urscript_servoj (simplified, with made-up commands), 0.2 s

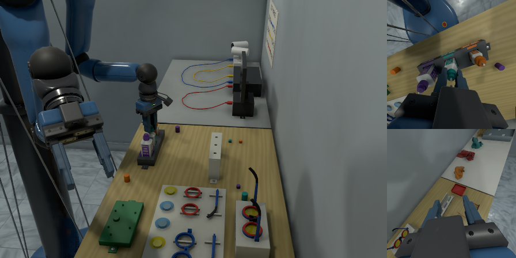R joints 52 3 142 -1 -91 0, 354 -572 421, 49 -65 -58, -80 -60 0, 54. L joints -18 -24 120 0 -97 166, 276 150 102, -1 0 -100, 54 84 0, 23. Torso joints 807. Base. Camera 575 -1009 766, -10 86 -49, 99 11 0
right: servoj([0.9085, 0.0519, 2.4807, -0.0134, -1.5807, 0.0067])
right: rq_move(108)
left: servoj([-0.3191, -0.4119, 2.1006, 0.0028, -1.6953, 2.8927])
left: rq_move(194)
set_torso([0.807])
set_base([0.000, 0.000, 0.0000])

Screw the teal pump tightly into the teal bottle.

right: servoj([0.9066, 0.0522, 2.4803, -0.0153, -1.5806, 0.0074])
left: servoj([-0.3180, -0.4108, 2.0851, 0.0032, -1.6798, 2.8918])
left: rq_move(218)
set_base([0.000, 0.000, -0.0001])
